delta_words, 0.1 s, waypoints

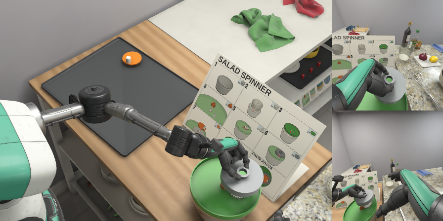R 191 792 363, 3 62 79, 91 -34 23, 96, tips 15 -12 123, 21 106 124, 4 106 125, -13 107 122, -28 104 102. L 213 941 592, 52 77 -38, -62 3 -78, 14, tips 16 -29 124, 14 -72 125, 6 -45 63, -10 -42 56, -22 -42 51. Base. Camera 2035, 1 76 65, 100 -1 0

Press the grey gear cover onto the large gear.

R right 0 L left 1 down 10 near 3 tipnear 1 tipright 1 close 14t501486496i502514497m500500501r500500500l500500500 B500499500
